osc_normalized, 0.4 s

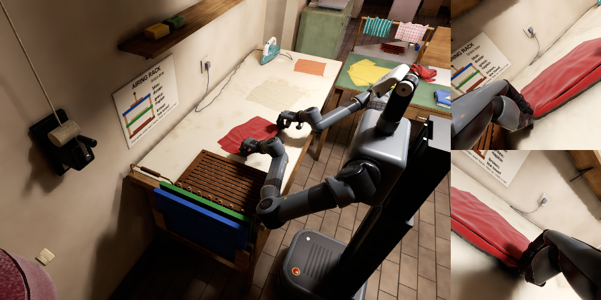R 493 -309 883, 30 -8 -95, 92 -25 31, 0, tips 18 38 122, 24 53 124, 6 48 125, -13 47 121. L 569 -35 879, 30 -7 -95, -92 24 -31, 0, tips 16 -39 124, 24 -52 125, 6 -51 125, -13 -47 121. Base. Camera 169 935 1885, 35 -64 -69, -88 -48 0

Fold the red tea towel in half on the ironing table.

[-0.076, 0.018, -0.040, 0.005, -0.001, -0.001, 0.99, 0.000, 0.000, 0.000, 0.000, 0.000, 0.000, 0.000, 0.000, 0.000, 0.000, 0.000, 0.000, -0.076, 0.016, -0.039, 0.000, 0.000, 0.000, 1.00, 0.000, 0.000, 0.000, 0.000, 0.000, 0.000, 0.000, 0.000, 0.000, 0.000, 0.000, 0.000, 0.000, 0.000, 0.000]
